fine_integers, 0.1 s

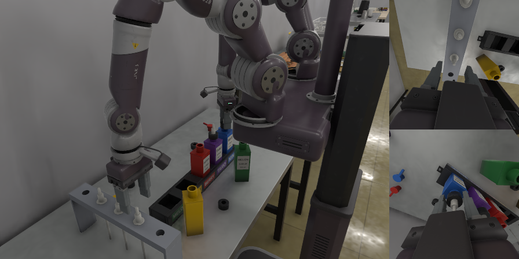R 303 -112 173, 0 1 -100, -71 70 0, 42. L 242 461 229, 1 0 -100, 0 -100 0, 56. Base. Camera -177 809 688, 50 -73 -46, -83 -55 -3
30286,-11163,17257,-12122,28931,85,4184,24184,46075,22854,31390,38,89,5639,0,0,0

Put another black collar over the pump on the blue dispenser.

30493,-11188,17091,-12133,28903,65,4981,24252,46039,22863,31390,37,83,5639,-24,-14,0
